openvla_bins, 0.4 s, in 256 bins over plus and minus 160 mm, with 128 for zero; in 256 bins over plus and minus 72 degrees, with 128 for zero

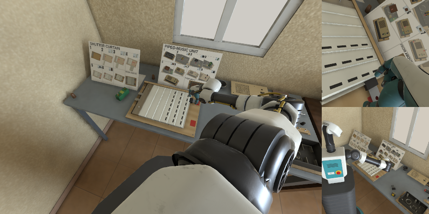R 220 -56 890, 1 63 78, -36 -72 59, 39, tips 15 10 125, 15 84 125, 6 43 74, -10 40 66, -21 39 60. Base. Head -42 54. Camera 1542, 0 -58 -81

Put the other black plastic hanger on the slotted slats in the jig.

127 137 119 128 108 101 104 128 128 128 128 128 128 128 128 128 128 128 128 128 128 128 128 128 128 128 128
